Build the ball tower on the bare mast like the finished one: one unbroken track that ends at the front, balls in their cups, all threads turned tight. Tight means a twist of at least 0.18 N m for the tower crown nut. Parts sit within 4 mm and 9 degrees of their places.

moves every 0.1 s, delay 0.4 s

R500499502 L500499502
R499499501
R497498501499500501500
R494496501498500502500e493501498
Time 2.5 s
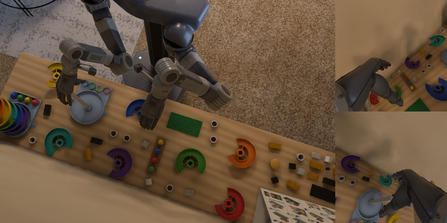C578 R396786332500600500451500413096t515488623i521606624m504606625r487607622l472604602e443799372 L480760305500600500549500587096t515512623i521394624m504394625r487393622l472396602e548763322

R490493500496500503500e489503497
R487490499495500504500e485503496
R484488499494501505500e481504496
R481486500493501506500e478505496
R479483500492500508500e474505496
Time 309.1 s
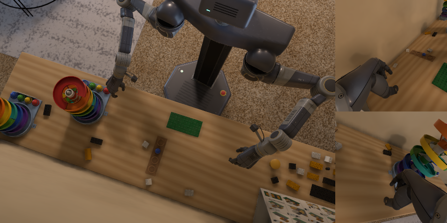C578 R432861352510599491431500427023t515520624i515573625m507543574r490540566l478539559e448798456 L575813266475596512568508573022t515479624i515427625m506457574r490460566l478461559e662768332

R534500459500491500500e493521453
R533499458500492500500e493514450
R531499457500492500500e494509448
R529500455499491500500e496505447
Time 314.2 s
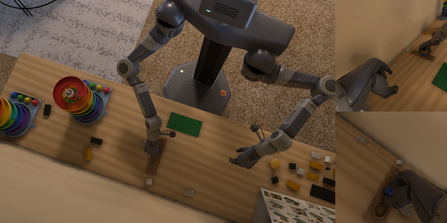C578 R483876274513599497475500403018t515523624i515570626m507543574r490540566l478539559e449813372 L575813265475596512568508573022t515479624i515427625m506457574r490460566l478461559e662768332

Rt500509498i501491497m500500497r500500497l501501498
Rt501512497i502489497
Rm500500497r500500497l501501497
R499495501t501513497i501489497m500500497r500500497
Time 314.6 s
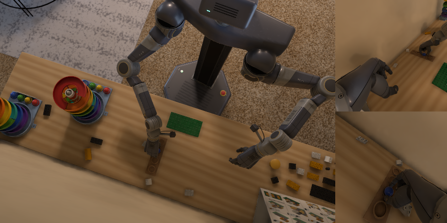C578 R483876274513599497475500403016t515525625i515568626m507543574r490540566l478539559e449813372 L575813265475596512568508573022t515479624i515427625m506457574r490460566l478461559e662768332

R499487501t501512497i501489497m500500497l500500498
R496479506m500500497r500500497l500500498
R490475516500501500500
R483476527500502500500m500500497r500501497l500501498e481495525
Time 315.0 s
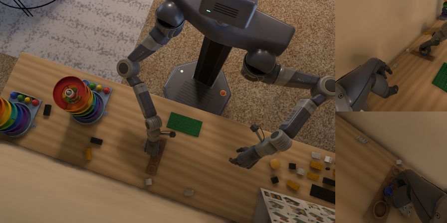C578 R483876274513599497475500403014t515526624i516566625m507543571r490540563l479540557e449813372 L575813265475596512568508573022t515479624i515427625m506457574r490460566l478461559e662768332

R477481537500502500500e479497536
R474485543500502499500m500500497r500501497l500501498e481499544
R473488545500502499500e485499547
R472490545501502500500e488497548
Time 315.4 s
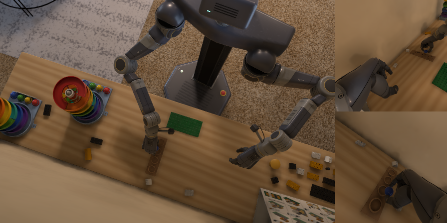C578 R480867279513599496474500403013t515526624i515566625m507543568r490540560l479540554e445811376 L575813265475596512568508573022t515479624i515427625m506457574r490460566l478461559e662768332

R472490545501502500500m500501498r500501499l500501499e491495549
R472490545501502500500e493493550
R471491544500502500500e496490550
R469492543500502500500e499486549
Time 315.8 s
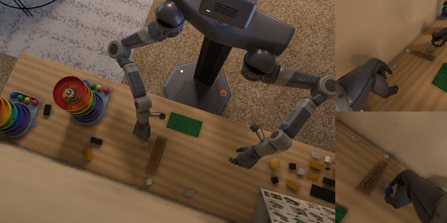C578 R469860297513599495471499404013t515526624i515566625m507543564r490541557l478541552e437811394 L575813266475596512568508573022t515479624i515427625m506457574r490460566l478461559e662768332

R468492543501502500500
R468493542501502500500
R467493541500502500500
R466494540500502499500
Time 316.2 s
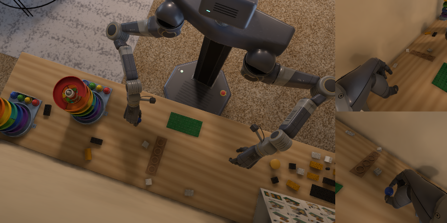C578 R456856317513599495467499405014t515526624i515566625m507544563r490542556l478542551e434808417 L575813266475596512568508573022t515479624i515427625m506457574r490460566l478461559e662769332

R465495540501503499500e511478536
R464495539501503500500e512479532
R463495538500502500500e514483528
R463496537500502500500e514487524
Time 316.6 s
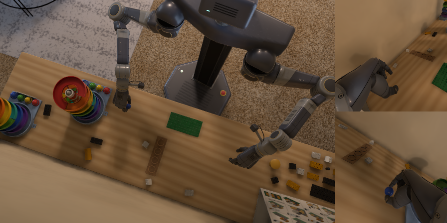C578 R441853335513599494464499407014t515526624i515566625m507544563r490542556l478542551e438801439 L575813266475596512568508573022t515479624i515427625m506457574r490460566l478461559e662769332

R462496537500502500500e514491520
R462497536500502500500e513496515
R462498536500502500500e511499511
R460498535500502500500e508502507
